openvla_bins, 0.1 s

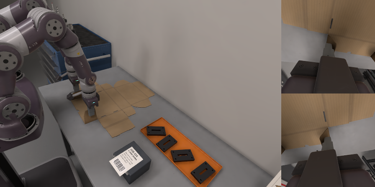R -264 105 875, -9 80 59, 59 52 -62, 0. L -396 -13 1014, -9 80 59, 60 52 -61, 0. Base. Camera 683, 9 -80 -59

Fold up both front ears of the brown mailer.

124 129 134 128 128 128 0 131 135 127 128 128 128 0 128 128 128
